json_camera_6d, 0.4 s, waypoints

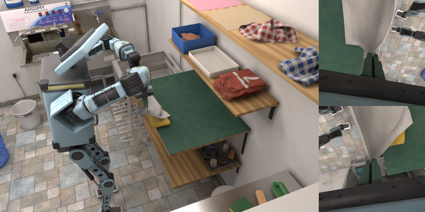R -84 -1 1634, 12 87 48, 95 -23 19, 3. L -156 -156 1839, 6 77 64, -96 22 -19, 3. Base. Camera 2092, -5 -77 -64
{"right": {"position": [-0.084, -0.001, 1.634], "rotation": [-0.274, -0.431, 0.860, 0.954, -0.232, 0.188], "gripper": 0.003}, "left": {"position": [-0.156, -0.156, 1.839], "rotation": [0.286, 0.597, -0.750, -0.957, 0.225, -0.185], "gripper": 0.003}, "base": [0.000, 0.000, 0.000]}

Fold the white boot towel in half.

{"right": {"position": [-0.090, 0.002, 1.632], "rotation": [-0.275, -0.431, 0.859, 0.954, -0.230, 0.190], "gripper": 0.003}, "left": {"position": [-0.160, -0.153, 1.838], "rotation": [0.286, 0.596, -0.750, -0.957, 0.222, -0.188], "gripper": 0.000}, "base": [0.000, 0.000, 0.000]}
